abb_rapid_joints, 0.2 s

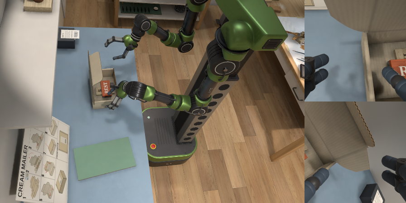R joints -8 -11 139 18 -102 21, 498 -127 243, 88 16 -45, 47 -35 81, 74, tips 0 -46 145, 12 45 146, -12 45 146. L joints -7 -8 121 35 -79 82, 519 119 125, 59 2 -81, -7 -99 -8, 75, tips 0 47 146, 12 -45 146, -12 -46 147. Torso joints 713. Base. Camera 587 846 1313, -21 -50 -84, -98 14 17
T_ROB_R: MoveAbsJ [-7.6,-11.5,139.4,17.5,-101.7,21.4], vmax, fine, tool0;
T_ROB_R: g_MoveTo 74.0;
T_ROB_R: Set_thumb [0.0,-46.2,145.4];
T_ROB_R: Set_index [11.5,44.8,146.2];
T_ROB_R: Set_middle [-11.5,45.1,146.5];
T_ROB_L: MoveAbsJ [-6.8,-8.5,120.5,35.3,-79.1,81.8], vmax, fine, tool0;
T_ROB_L: g_MoveTo 75.1;
T_ROB_L: Set_thumb [0.0,46.9,145.6];
T_ROB_L: Set_index [11.5,-44.7,146.3];
T_ROB_L: Set_middle [-11.5,-45.9,146.6];
Set_torso [713.2];
Set_base [0.0,0.0,0.0];

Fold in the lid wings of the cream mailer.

T_ROB_R: MoveAbsJ [1.3,-10.6,137.6,30.4,-105.3,25.0], vmax, fine, tool0;
T_ROB_R: g_MoveTo 74.4;
T_ROB_R: Set_thumb [0.0,-45.7,145.3];
T_ROB_R: Set_index [11.5,44.4,146.1];
T_ROB_R: Set_middle [-11.5,45.1,146.1];
T_ROB_L: MoveAbsJ [1.5,-3.9,117.7,46.3,-87.8,66.8], vmax, fine, tool0;
T_ROB_L: g_MoveTo 75.0;
T_ROB_L: Set_thumb [0.0,46.3,145.0];
T_ROB_L: Set_index [11.5,-44.8,146.3];
T_ROB_L: Set_middle [-11.5,-44.8,146.5];
